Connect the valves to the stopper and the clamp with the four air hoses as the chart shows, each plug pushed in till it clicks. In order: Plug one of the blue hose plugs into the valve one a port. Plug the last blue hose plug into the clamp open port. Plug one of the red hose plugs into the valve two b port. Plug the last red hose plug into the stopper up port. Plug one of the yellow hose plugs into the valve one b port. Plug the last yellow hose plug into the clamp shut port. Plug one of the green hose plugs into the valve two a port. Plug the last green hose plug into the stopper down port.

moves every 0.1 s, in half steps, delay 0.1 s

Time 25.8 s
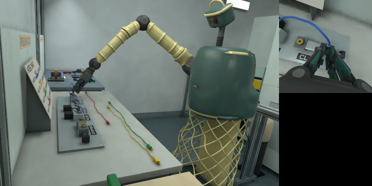C514 R392589589449584479461500592013e501459635

hold
R500510500
R500518500
R500522500
R500522500
R500522500
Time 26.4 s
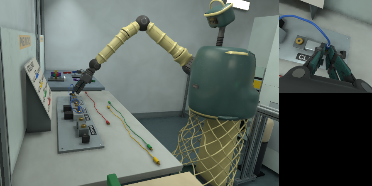C514 R392591589449583478461500592013e501460635

hold
R500506500
R500498500
R500494500
R500492500
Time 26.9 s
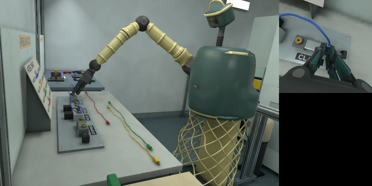C514 R392592589449583478460500592013e501460635

hold
hold
R500500500
R500506500
R500510500
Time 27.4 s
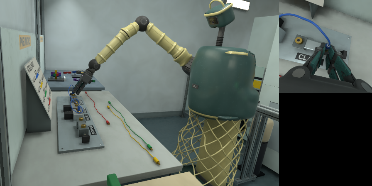C514 R392592589450584479460500592013e500460635

R500514500
hold
hold
R500508500
R500500500
hold
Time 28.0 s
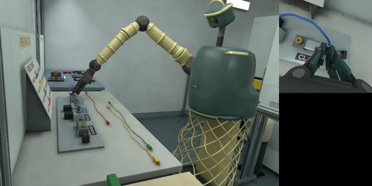C514 R392592589449583478460500592013e500460635

hold
hold
R500500500500500500523
hold
hold
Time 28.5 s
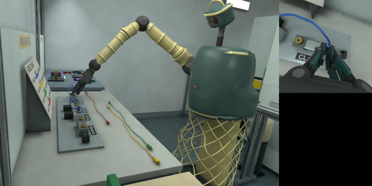C514 R392592589450584478460500592015e501460635

hold
R506490500
R510474503
R518454507503500500500
R529434512504498498500
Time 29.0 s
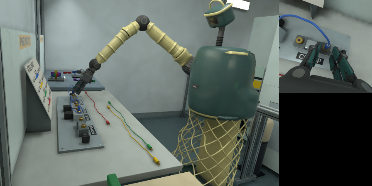C514 R392590590450584478461500592036e502458636

R535430511511492496500e539448522
R534440516522484493500e532458514
R530454515528478489500e527468502
R527460512529478488500e521476497
R524462518532478488500
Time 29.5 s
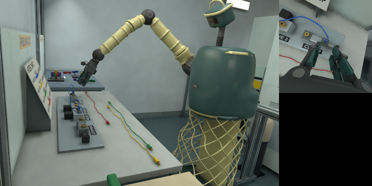C514 R400574593455588485451490587036e511446639

R521462528532478488500
R514472536530478489500
R508480543530478489500
R501490548532478488500
R497494550530478486500
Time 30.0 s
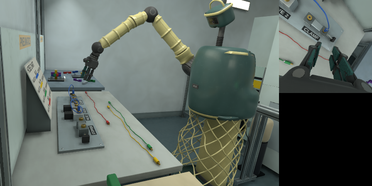C514 R405566602466594503433474569036e515442639

R493500552529478488500
R490504552530478489500
R488506551530478489500
R488506548530478489500
R487508549530478489500
